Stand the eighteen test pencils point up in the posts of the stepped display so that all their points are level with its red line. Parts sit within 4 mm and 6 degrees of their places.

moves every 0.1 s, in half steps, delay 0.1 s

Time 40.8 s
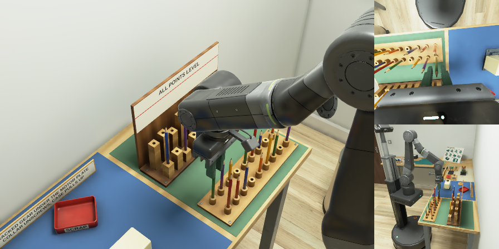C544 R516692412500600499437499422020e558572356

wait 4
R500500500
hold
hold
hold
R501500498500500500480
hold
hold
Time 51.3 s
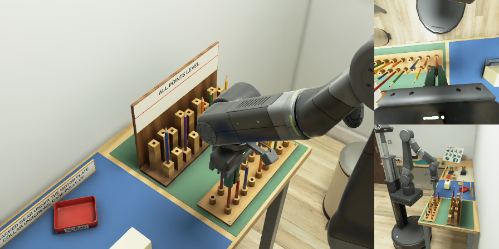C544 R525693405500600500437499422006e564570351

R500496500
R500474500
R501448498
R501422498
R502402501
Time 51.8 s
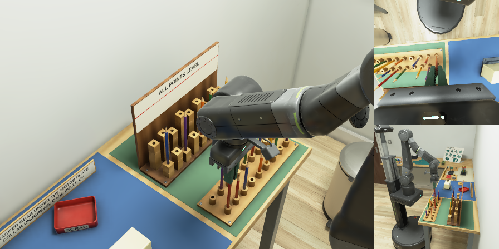C544 R525688405500600500437499422006e567570348

R503394508
R502396519
R503408544
R505420567
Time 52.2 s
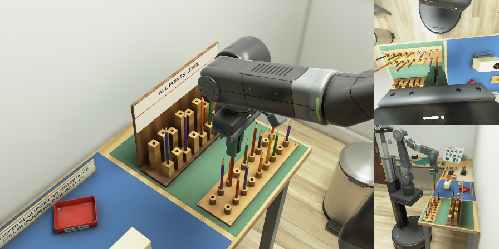C544 R525666407499600500437499422006e577569340

R508434584
R508444593
R510452598
R509458600
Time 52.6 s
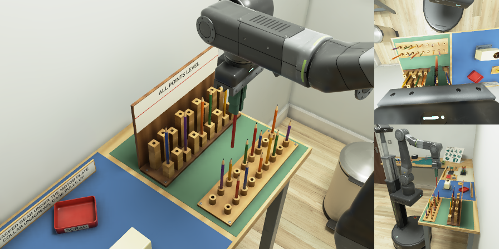C544 R527650423499600499437499422006e571569346

R511462601
R510468603
R510474603
R511478605
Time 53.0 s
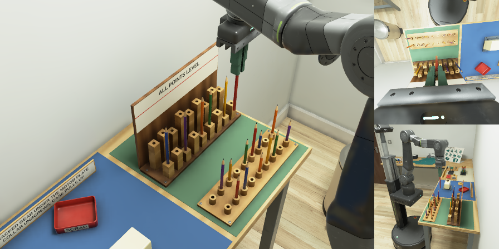C544 R529642446499600499437499422006e563572361

R511484605
R511492605
R511502605
R510514603
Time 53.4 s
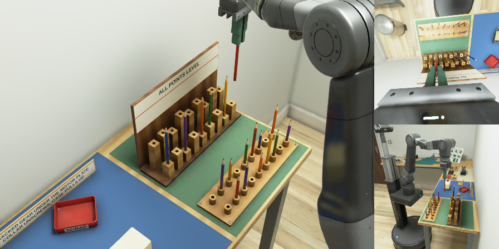C544 R531638469500600499437499422006e557579381

R508536588
R507556568
R504578538
R503594512
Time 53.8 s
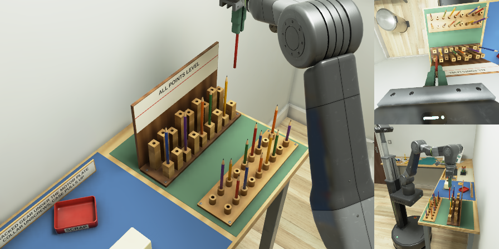C544 R533646489500600499437499422006e553590399

R501602498
R500600496
R500580496
R499556497
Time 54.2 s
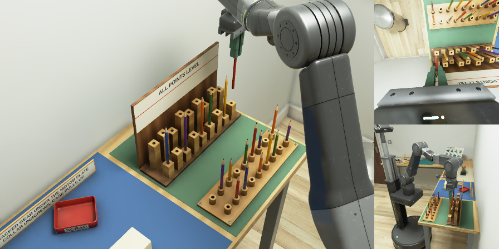C544 R533668491500600499437499422006e552593402

R499532497
R499518497
hold
R502500496
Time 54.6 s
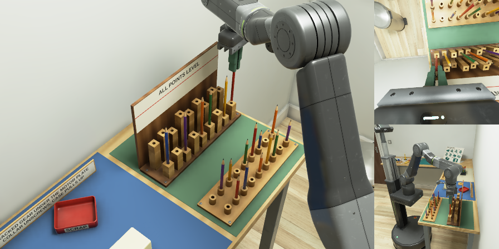C544 R533677491499600499437499422006e551594403

hold
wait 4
R500498496
hold
hold
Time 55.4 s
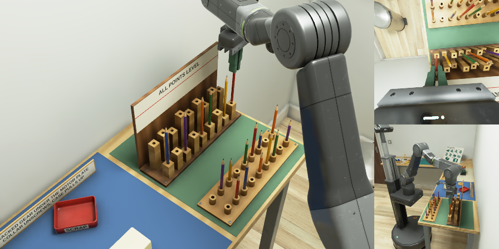C544 R533677491499600499437499422006e551594403

R499498497
hold
R499500497
R501504498
R501510498
R501514498
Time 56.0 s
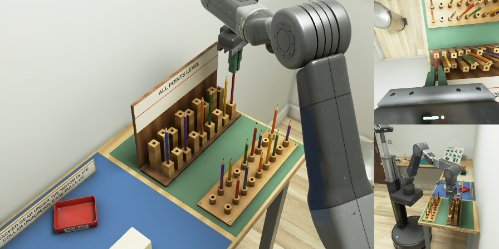C544 R533677491499600499437499422006e551594403

R499518497
R499524497
R499526497
R501522498
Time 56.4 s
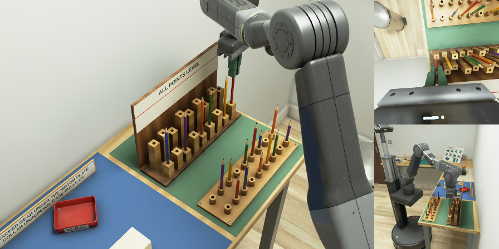C544 R533682491500600499437499422006e551595404

R501512498
hold
hold
hold
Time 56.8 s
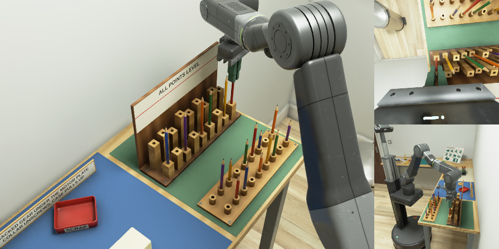C544 R533685491499600499437499422006e550596405

R499498497500500500514
hold
hold
hold
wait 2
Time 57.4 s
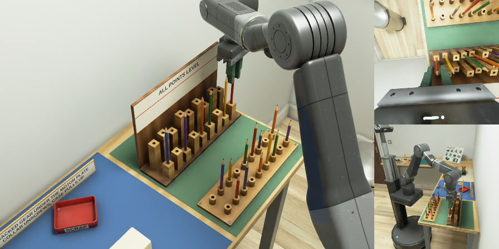C544 R533685491499600499437499422020e550596405

R501486498
R501462498
R503440495
R503428490
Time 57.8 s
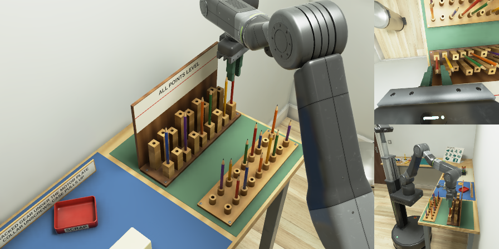C544 R533682491499600499437499422020e551595404

R507434472
R515456438
R521476410
R525494394
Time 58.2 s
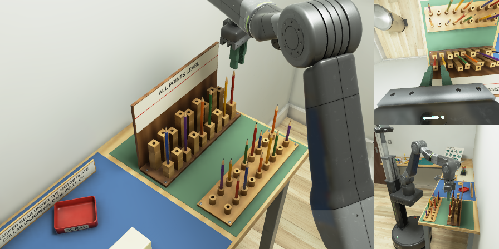C544 R535669485499600499437499422020e554588396

R526510392
R527522395
R525532399
R523544407
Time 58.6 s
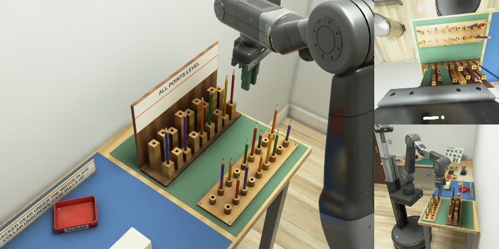C544 R540671462499600500437499422020e560578378

R519558429
R509572462
R503572486
R500562496
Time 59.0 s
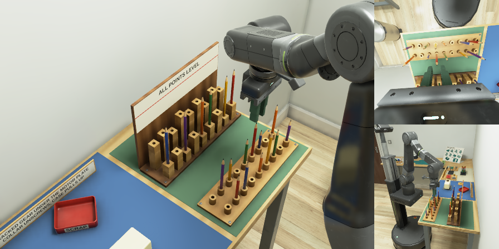C544 R544683447499600500437499422020e562575371

R501544498
R500526500
R501512498
hold
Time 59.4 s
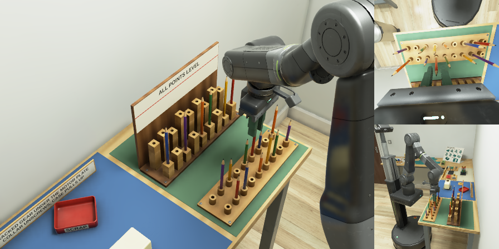C544 R544694447500600499437499422020e560577377

hold
hold
R500498500500500500480
hold
R501500498
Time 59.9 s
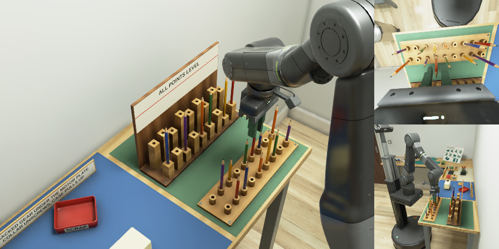C544 R544694447500600499437499422020e559577377

hold
hold
hold
R501486498
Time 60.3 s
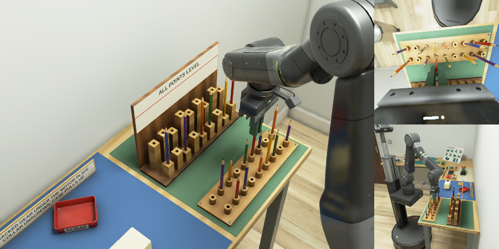C544 R544694447500600499437499422006e559577377

R501462498
R499438497
R499420497
R487418496
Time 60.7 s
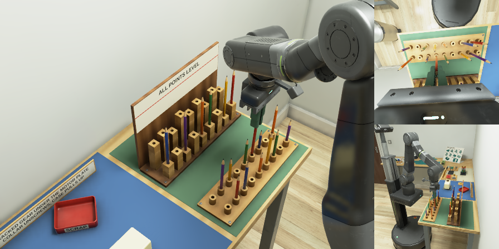C544 R544685447499600499437499422006e561576373

R461428494
R433440492
R412450488
R401458488
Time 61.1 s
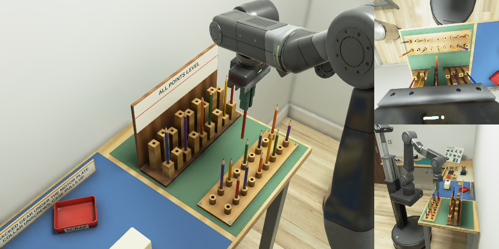C544 R534670446500600499437499422006e562574367

R397466488
R393476488
R391488487
R400510487
